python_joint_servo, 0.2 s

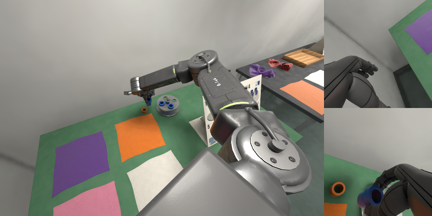R joints 89 44 -116 84 -127 74 -80, 585 -338 986, -11 -9 -99, 67 -74 -1, 33, tips 13 15 105, 20 61 105, 6 61 106, -9 36 47, -18 35 43. L joints 41 110 -70 127 57 -27 43, 369 433 1050, 0 0 -100, -100 0 0, 81, tips 13 10 103, 18 -89 104, 3 -90 105, -11 -90 102, -24 -88 86. Torso joints 853. Base. Head -40 48. Camera 114 -50 1521, 51 -43 -74, -64 -77 0
right.servo_j([1.551, 0.764, -2.029, 1.465, -2.212, 1.285, -1.398])
right.gripper.move(0.033)
right.move_thumb(0.013, 0.015, 0.105)
right.move_index(0.020, 0.061, 0.105)
right.move_middle(0.006, 0.061, 0.106)
right.move_ring(-0.009, 0.036, 0.047)
right.move_little(-0.018, 0.035, 0.043)
left.servo_j([0.711, 1.914, -1.222, 2.214, 0.998, -0.472, 0.753])
left.gripper.move(0.081)
left.move_thumb(0.013, 0.010, 0.103)
left.move_index(0.018, -0.089, 0.104)
left.move_middle(0.003, -0.090, 0.105)
left.move_ring(-0.011, -0.090, 0.102)
left.move_little(-0.024, -0.088, 0.086)
torso.move(0.853)
base.move(0.000, 0.000, 0.000)
head.move(-0.696, 0.839)

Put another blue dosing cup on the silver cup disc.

right.servo_j([1.547, 0.745, -2.029, 1.328, -2.135, 1.310, -1.379])
right.gripper.move(0.018)
right.move_thumb(0.015, 0.035, 0.100)
right.move_index(0.018, 0.051, 0.103)
right.move_middle(0.005, 0.051, 0.103)
right.move_ring(-0.009, 0.037, 0.046)
left.servo_j([0.709, 1.919, -1.213, 2.216, 1.014, -0.474, 0.742])
torso.move(0.850)
